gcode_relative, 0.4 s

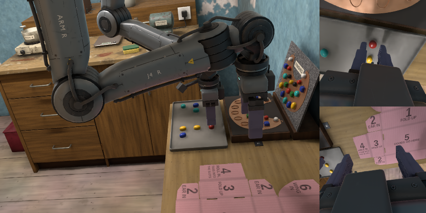R 358 -173 201, 0 0 -100, 0 -100 0, 94. L 277 105 41, 0 0 -100, 0 -100 0, 27. Base. Camera 247 -813 609, -13 87 -48, 99 7 -13

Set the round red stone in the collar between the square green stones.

T2 G91 G1 X-0.5 Y-0.5 Z-6.3
